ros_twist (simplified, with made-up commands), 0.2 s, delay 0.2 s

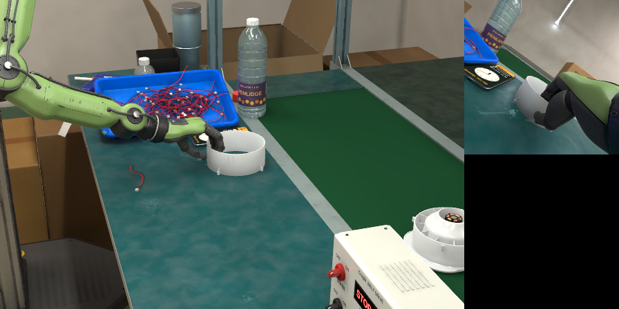R 409 -363 33, 48 4 -87, 87 7 48, 14, tips 17 39 122, 21 68 126, 4 68 126, -12 73 122. Camera 25 -1896 781, 25 87 -43, 96 -28 0

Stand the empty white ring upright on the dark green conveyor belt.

twist: {linear: {x: 0.000, y: 0.000, z: 0.000}, angular: {x: 0.00, y: 0.00, z: 0.00}}
gripper: {position: 0.000}
thumb: {thumb_x: 0.001, thumb_y: 0.013, thumb_z: -0.006}
index: {index_x: 0.000, index_y: 0.000, index_z: 0.000}
middle: {middle_x: 0.000, middle_y: 0.000, middle_z: 0.000}
ring: {ring_x: 0.000, ring_y: 0.000, ring_z: 0.000}
